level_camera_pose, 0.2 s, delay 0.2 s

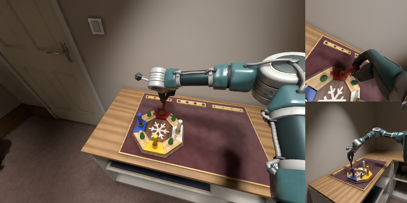R 60 438 468, 3 100 1, 46 -2 89, 12, tips 15 34 124, 23 59 125, 6 61 125, -11 43 56, -22 41 51. Base. Camera 608, 0 70 72, 100 0 0
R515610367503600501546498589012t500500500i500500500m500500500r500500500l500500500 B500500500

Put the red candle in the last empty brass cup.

R513612366503600501546498589000t501516494i498492497m500490496
